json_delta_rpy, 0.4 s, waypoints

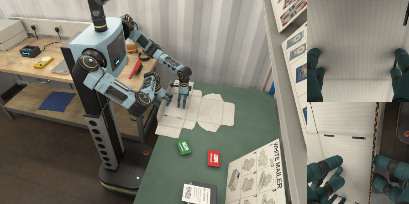R 335 67 922, 36 -1 -93, -93 5 -36, 40, tips 19 -28 113, 19 28 113, -19 28 113, -19 -28 112. L 437 191 874, 0 0 -100, 6 100 0, 112, tips 19 66 131, 19 -67 131, -19 -67 130, -19 66 131. Base. Camera 563 -888 1846, -22 71 -67, 97 25 -6

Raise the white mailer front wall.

{"right": {"position": {"x": 60.8, "y": -2.9, "z": -25.6}, "rotation": {"roll": 0.0, "pitch": 0.1, "yaw": -0.1}, "grip": 0.35, "thumb": {"thumb_x": 0.0, "thumb_y": 0.0, "thumb_z": 0.2}, "index": {"index_x": 0.0, "index_y": -0.8, "index_z": -0.9}, "middle": {"middle_x": 0.0, "middle_y": -0.9, "middle_z": -1.0}, "ring": {"ring_x": 0.0, "ring_y": 0.4, "ring_z": 0.2}}, "left": {"position": {"x": -1.9, "y": 0.0, "z": -9.7}, "rotation": {"roll": -0.1, "pitch": 0.3, "yaw": -0.3}, "grip": 0.91, "thumb": {"thumb_x": 0.5, "thumb_y": -5.7, "thumb_z": 2.0}, "index": {"index_x": 0.0, "index_y": 5.5, "index_z": 2.0}, "middle": {"middle_x": 0.0, "middle_y": 2.5, "middle_z": 1.5}, "ring": {"ring_x": 0.0, "ring_y": -5.8, "ring_z": 2.0}}}
